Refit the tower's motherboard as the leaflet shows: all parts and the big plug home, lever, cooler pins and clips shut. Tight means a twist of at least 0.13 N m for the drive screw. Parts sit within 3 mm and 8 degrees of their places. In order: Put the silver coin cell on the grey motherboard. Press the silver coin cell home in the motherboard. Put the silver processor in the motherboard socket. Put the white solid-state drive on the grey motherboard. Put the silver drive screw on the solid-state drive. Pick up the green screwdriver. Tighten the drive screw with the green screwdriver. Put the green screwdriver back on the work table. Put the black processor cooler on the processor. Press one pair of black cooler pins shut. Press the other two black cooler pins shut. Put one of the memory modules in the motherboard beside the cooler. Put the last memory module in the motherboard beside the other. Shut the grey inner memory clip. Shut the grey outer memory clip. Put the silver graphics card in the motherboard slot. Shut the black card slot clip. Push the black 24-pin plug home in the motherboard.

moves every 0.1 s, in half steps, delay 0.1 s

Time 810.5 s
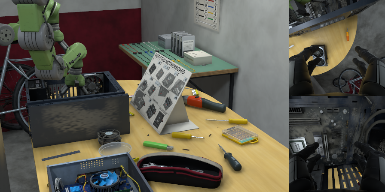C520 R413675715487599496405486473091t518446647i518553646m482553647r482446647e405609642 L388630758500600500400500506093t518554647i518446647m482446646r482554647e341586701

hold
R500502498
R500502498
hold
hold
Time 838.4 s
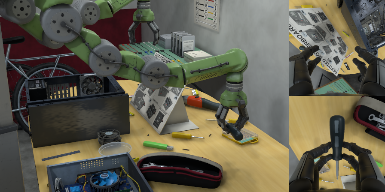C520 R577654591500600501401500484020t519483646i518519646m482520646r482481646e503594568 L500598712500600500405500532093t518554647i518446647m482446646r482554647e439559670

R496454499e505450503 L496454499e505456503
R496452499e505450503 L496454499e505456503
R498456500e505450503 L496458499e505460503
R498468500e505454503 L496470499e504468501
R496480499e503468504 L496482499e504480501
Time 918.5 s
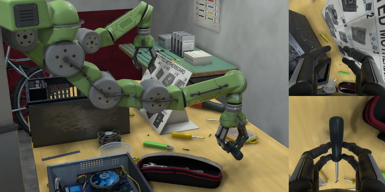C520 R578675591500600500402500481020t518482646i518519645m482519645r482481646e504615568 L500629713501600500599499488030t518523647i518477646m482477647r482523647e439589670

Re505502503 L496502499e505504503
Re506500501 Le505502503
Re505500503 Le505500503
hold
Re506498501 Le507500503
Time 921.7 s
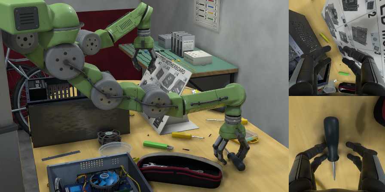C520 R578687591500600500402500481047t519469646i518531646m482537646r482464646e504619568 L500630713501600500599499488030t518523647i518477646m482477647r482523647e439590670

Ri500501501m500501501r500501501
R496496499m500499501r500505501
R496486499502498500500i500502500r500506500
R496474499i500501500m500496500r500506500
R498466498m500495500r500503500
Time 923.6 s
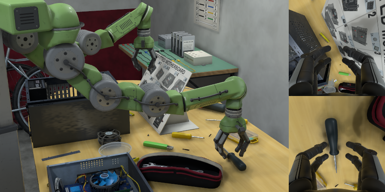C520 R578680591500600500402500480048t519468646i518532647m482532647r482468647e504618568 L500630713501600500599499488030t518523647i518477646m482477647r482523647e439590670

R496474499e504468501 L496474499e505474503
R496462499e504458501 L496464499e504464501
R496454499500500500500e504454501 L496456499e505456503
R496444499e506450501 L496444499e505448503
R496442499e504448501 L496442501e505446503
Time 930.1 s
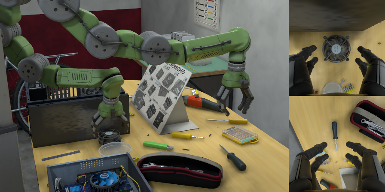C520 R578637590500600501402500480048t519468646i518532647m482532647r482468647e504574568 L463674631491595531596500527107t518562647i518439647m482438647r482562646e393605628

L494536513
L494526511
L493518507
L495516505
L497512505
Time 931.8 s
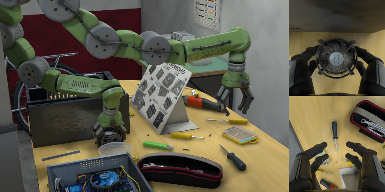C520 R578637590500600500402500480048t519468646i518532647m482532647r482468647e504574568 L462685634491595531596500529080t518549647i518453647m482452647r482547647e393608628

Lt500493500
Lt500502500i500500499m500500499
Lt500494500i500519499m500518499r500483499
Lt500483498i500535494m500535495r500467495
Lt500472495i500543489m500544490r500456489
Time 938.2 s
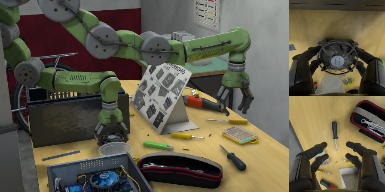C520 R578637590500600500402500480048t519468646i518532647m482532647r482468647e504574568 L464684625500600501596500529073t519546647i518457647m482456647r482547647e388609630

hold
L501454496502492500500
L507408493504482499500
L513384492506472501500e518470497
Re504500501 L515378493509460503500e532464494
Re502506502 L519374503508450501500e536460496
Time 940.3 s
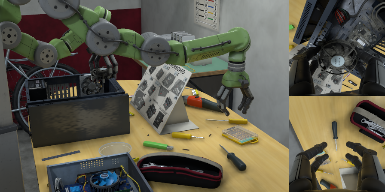C520 R578637590500600500402500480048t519468646i518532647m482532647r482468647e504575568 L453631690500600499419500558073t519546647i518457647m482457647r482547647e398595643

L438528574502424500500
L437542572502424500500
L445560567502430502500
L456574561502438502500t499476497i501540490m501541489r501455489
L472578550502452500500i501540490m501541489r501455489
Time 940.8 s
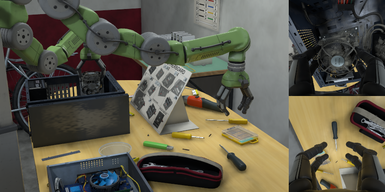C520 R578637590500600500402500480048t519468646i518532647m482532647r482468647e504575568 L437643710499600499400499492073t519546647i518457647m482457647r482547647e396604649

L490572536502470500500i501540490m501541489r501455489
L502558524504486499500i501540490m501541489r501455489
L511546516504494499500i501539490m501541489r501455489
L514542510i501539490m501541489r501455489
L514538510i502539490m502541489r502455489
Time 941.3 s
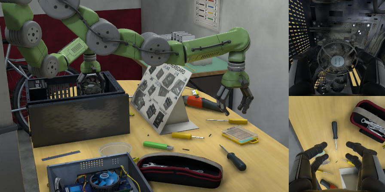C520 R578637591500600500402500480048t519468646i518532647m482532647r482468647e504575568 L436659718499600500404499471073t519546647i518457647m482456647r482547647e396610653

L514536508i502540490m502541489r502455489
L513532506i502540490m502541489r502455489
L511528504i502539490m502541489r502455489
L509524503i502539490m502541489r502455489
L504514501i502539490m502541489r502455489
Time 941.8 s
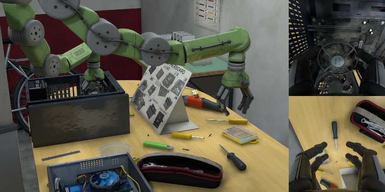C520 R578637591500600500402500480048t519468646i518532647m482532647r482468647e504575568 L440670721499600500404499472073t519546647i518457647m482456647r482547647e398610655

Li502540490m502541489r502455489
Li502540490m502541489r502455489
Li502539490m502541489r502455489
Li502539490m502541489r502455489
Li502539490m502541489r502455489
Li502540490m502541489r502455489
Li502540490m502541489r502455489
Li502540490m502541489r502455489
Li502539490m502541489r502455489
Li502539490m502541489r502455489
Li502539490m502541489r502455489
Li502540490m502541489r502455489
Li502540490m502541489r502455489
Li502540490m502541489r502455489
L499496496i502539490m502541489r502455489
Li502539490m502541489r502455489
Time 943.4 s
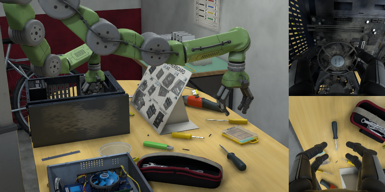C520 R578637590500600500402500480048t519468646i518532647m482532647r482468647e504575568 L440671721499600501404500472073t519546647i518457647m482456647r482547647e398610655

Li502540490m502541489r502455489
Li502540490m502541489r502455489
Li502540490m502541489r502455489
L498504500i502539490m502541489r502455489
L498512500500502500500i502539490m502541489r502455489
L498516498498502498500i502540490m502541489r502455489
L498514498i502540490m502541489r502455489
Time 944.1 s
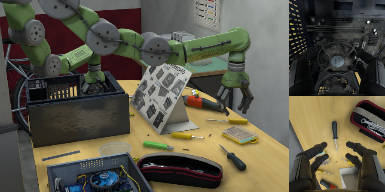C520 R578637590500600500402500480048t519468646i518532647m482532647r482468647e504575568 L440673721499600501404500472073t519546647i518457647m482456647r482547647e398610655

L498510498i503540490m502541489r502455489
L500508498i503539490m503541489r503455489
L500504498i503539490m503541489r503455489
Li503540490m503541489r503455489
Li503540490m503541489r503455489
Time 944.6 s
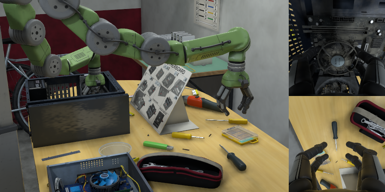C520 R578637590500600500402500480048t519468646i518532647m482532647r482468647e504575568 L440676720500600499404500473073t519546647i518457647m482456647r482547647e398610656

Li503540490m503541489r503455489
Li503539490m503541489r503455489
L498500500i503539490m503541489r503455489
L498502500i503540490m503541489r503455489
L498504498i503540490m503541489r503455489
L498506498i503539490m503541489r503455489
Li503539490m503541490r503455489
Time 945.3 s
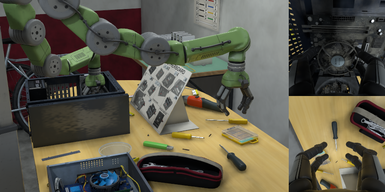C520 R578637590500600500402500480048t519468646i518532647m482532647r482468647e504575568 L440677721500600500404500473073t519546647i518457647m482457647r482547647e398610656

Lt499476497i503539490m503541490r503455489
Li503539490m503541490r503455489
Li503539490m503541490r503455489
L498506498i503539490m503541490r503455489
Li503539490m503541490r503455489
Li503539490m503541489r503455489
Lt499488499i502521497m502522497r502476497
L498502498t501500500i500500501m500500501r500500501
Lt500501500i500499500m500499500r500501500
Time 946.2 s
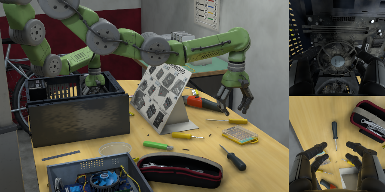C520 R578637590500600501402500480048t519468646i518532647m482532647r482468647e504575568 L441677721500600500404500473074t519547647i518457647m482456647r482548647e399610656

L498502498t500501500i500499500m500499500r500501500
Lt500501500i500499500m500498500r500501500
L498500498t500502500i500498500m500498500r500502500
Lt500508500i500489500m500489500r500508500
L498498498t499513500i500483500m500485500r500513500
Lt499513500i500483500m500485500r500513500
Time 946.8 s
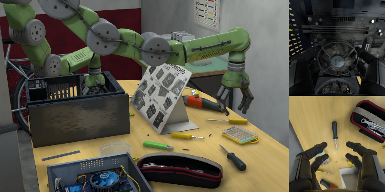C520 R578637590500600500402500480048t519468646i518532647m482532647r482468647e504575568 L441677721500600500404500473084t519552647i518452647m482451647r482552647e398610656

Li500490499r500507500
L498494498500506500500
L498484498500516500500
L498480498502524500500t500499500
L498486498500530500500t500499500
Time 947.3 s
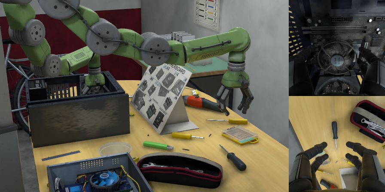C520 R578637590500600500402500480048t519468646i518532647m482532647r482468647e504575568 L440675720500600500402500478113t518565647i518436647m482437647r482564647e398610655

L496490499500534500500
L496490501500534500500
L498494498500524500500
L498496498500512500500
hold
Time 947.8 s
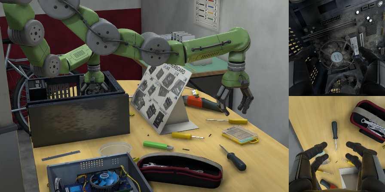C520 R578637590500600500402500480048t519468646i518532647m482532647r482468647e504575568 L440673720500600500400500505112t518564647i518436646m482437647r482564647e398610655

hold
hold
Li500512502r500489502
Li500516503r500484503
Li500516502r500484502
Li500516502r500484502
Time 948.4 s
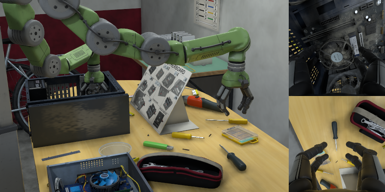C520 R578637590500600500402500480048t519468646i518532647m482532647r482468647e504575568 L440672720500600500400500508107t518564647i518441648m482437647r482558648e398610655

hold
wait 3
L498500500500502500500
hold
hold
L498498500500510500500
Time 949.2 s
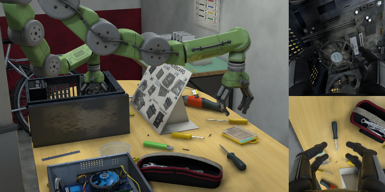C520 R578637590500600500402500480048t519468646i518532647m482532647r482468647e504575568 L440672720500600500400500506106t518564647i518442648m482437647r482557649e398610655

L498500500500518500500
L500500498500520500500
L500498500500520500500
L498498500502522500500
L498498502502520500500i500516502r500482502
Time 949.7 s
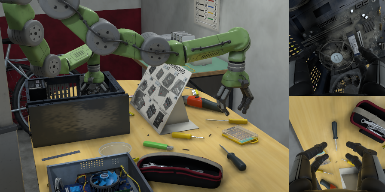C520 R578637590500600501402500480048t519468646i518532647m482532647r482468647e504575568 L440673720500600500402500519108t518564647i518440648m482437647r482560648e398610655

L501498504500516498500
L503498506500512498500i500512501
L503498506502508500500i500506501
L505498503502508500500
L504498501500508498500
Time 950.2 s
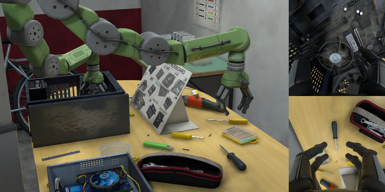C520 R578637591500600500402500480048t519468646i518532647m482532647r482468647e504575568 L439673720500600500404499529095t518564647i518452649m482437647r482558649e398610655

L504498499500506498500
L504498497500510500500
L504498497500514500500
L503498495500516500500i500501500
L501498496500514500500i500504500r500498500
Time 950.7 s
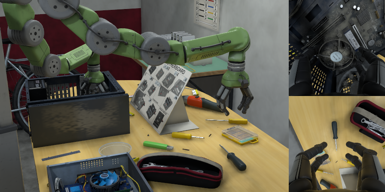C520 R578637591500600500402500480048t519468646i518532647m482532647r482468647e504575568 L440673721500600500408500539096t518564647i518452650m482437647r482546650e398610655

L498498498500508500500i500506500r500495500
Lr500492500
Lr500489500
Li500502500r500489500
Li500507500r500489499
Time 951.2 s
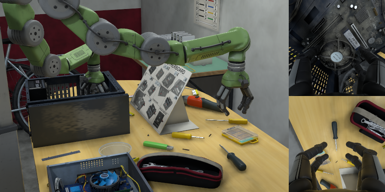C520 R578637590500600500402500480048t519468646i518532647m482532647r482468647e504575568 L440673721500600500410500544092t518564647i518456650m482437647r482542650e398610655

Li500505500r500493500
L500498498i500501500r500499500
Lt500501500i500499500m500499500r500501500
Lt500502500i500498500m500498500r500502500
L500494498500502500500t500503500i500497500m500497500r500502500
L499480494500510500500t500503499i500497500m500497500r500503500
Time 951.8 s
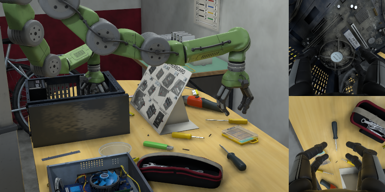C520 R578637590500600500402500480048t519468646i518532647m482532647r482468647e504575568 L440672720500600500410500544094t518565647i518455650m482435647r482544650e398610655

L501472492500520500500t500504500i500495501m500497500r500504501
L501480496500528500500t500503500m500499500
L500492498500534500500i500498500m500502500
L498500498500538500500t500498500i500492498m500503500r500508498
L498500500500538500500t500496500i500489498m500503500r500511497
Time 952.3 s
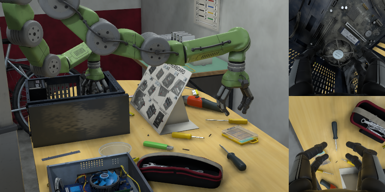C520 R578637590500600500402500480048t519468646i518532647m482532647r482468647e504575568 L440668719500600500421500562104t518570646i518450650m482433647r482549651e398610655

L498500500500538500500t500496500i500489497r500512496
L498498498500538500500t500497500i500493498r500509497
L498498498500536500500i500496498
L498498498500536500500r500503499
L498498500500538500500
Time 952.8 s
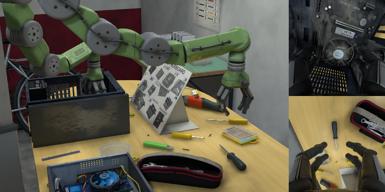C520 R578637590500600500402500480048t519468646i518532647m482532647r482468647e504575568 L440668720500600500451500587111t518564647i518438647m482436647r482562647e398609655

L498498500500538500500i500499500
L500498500500538500500
L500500498500536500500r500501500
L498500498500536498500
L498504500500536498500
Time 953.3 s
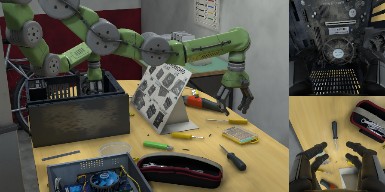C520 R578637590500600500402500480048t519468646i518532647m482532647r482468647e504575568 L440668720500600500482500598112t518564646i518436647m482436647r482563647e398609655

L496516503500532500500
L496524503500524500500
L498516502500514500500
L498504500
hold
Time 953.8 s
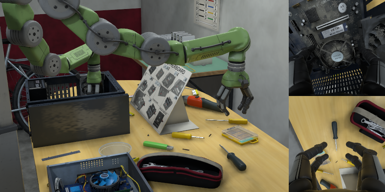C520 R578637590500600500402500480048t519468646i518532647m482532647r482468647e504575568 L440672720500600500508500600112t518564646i518436647m482436647r482564647e398609655

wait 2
Li500508500r500492500
Li500516502r500484502
Li500516502r500484502
Li500516501r500484501
Li500516501r500484501
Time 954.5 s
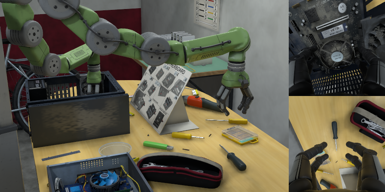C520 R578637590500600500402500480048t519468646i518532647m482532647r482468647e504575568 L440672720500600500507500600106t518564646i518443647m482436647r482559647e398609655

hold
hold
Li500515501
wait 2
L498500498500510500500
L498500498500516500500
L500498500500518500500
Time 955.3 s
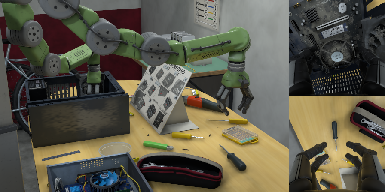C520 R578637590500600500402500480048t519468646i518532647m482532647r482468647e504575568 L440672720500600500508500600105t518564647i518443647m482436647r482559647e398609655

L500498500500520500500
L500498498500522500500
L498500498502522500500
L496500499502522500500
L496500501500520500500
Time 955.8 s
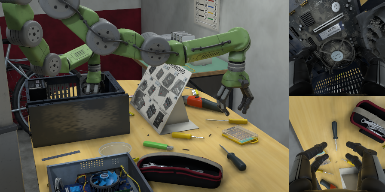C520 R578637590500600500402500480048t519468646i518532647m482532647r482468647e504575568 L440672720500600500523500597109t518564647i518440647m482436647r482561646e398609655

L496500501500520500500r500483502
L496498501500518500500r501487501
L499496504500516500500r500492500
L501498504500514498500i500508500r500493500
L500500500500510498500i500505500r500493500
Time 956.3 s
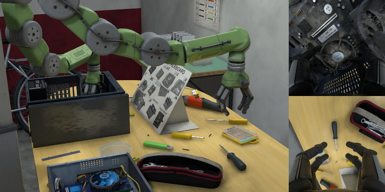C520 R578637590500600500402500480048t519468646i518532647m482532647r482468647e504575568 L440673720500600500539500592095t518564647i518453648m482436647r482547648e398609655

Li500504500r500494500
Li500507500r500492500
Li500509500r500491500
L498498498i500507500r500492500
Li500502500r500498500
Li500498500r500501500
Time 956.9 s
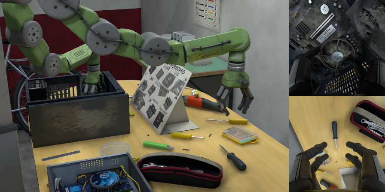C520 R578637590500600500402500480048t519468646i518532647m482532647r482468647e504575568 L440673720500600500544500590090t518564647i518458648m482436647r482543648e398609655

Lt500502500i500498500m500498500r500502500
Lt500503500i500497500m500497500r500502500
Lt500503500i500497500m500496500r500502500
Lt500503500i500496500m500497500r500504500
Lt500498500i500493499m500499500r500507499
Lt500495500i500487499m500501500r500512499
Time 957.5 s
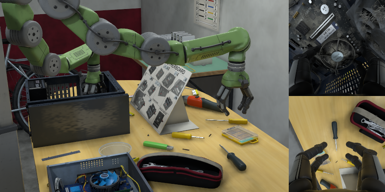C520 R578637590500600500402500480048t519468646i518532647m482532647r482468647e504575568 L440673720500600500544500590099t518568646i518453648m482431647r482547648e398609655

Lt500493500i500488499m500503500r500511499
L498494498500498500500m500504500r500508499
L497478496500492502500t500497500i500496499m500504499
L497464492502486502500m500504499
L496468490500476500500m500504500
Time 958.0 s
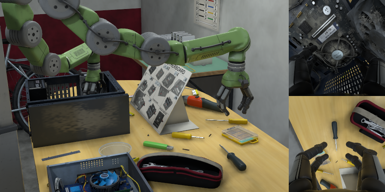C520 R578637590500600500402500480048t519468646i518532647m482532647r482468647e504575568 L440669720500600500541500591104t518561647i518441647m482437647r482559647e398609655

L497478492500468500500
L495484495500464500500
L495486495500464500500m500501500
L493486495498464500500
L495486495498468500500
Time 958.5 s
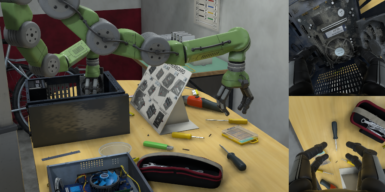C520 R578637590500600500402500480048t519468646i518532647m482532647r482468647e504575568 L439664718500600501511499599104t518560647i518440647m482440647r482559647e397609653

L495490497500480500500
hold
L498498498
hold
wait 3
L503520508500508500500t500504500i500496500m500496500r500505500
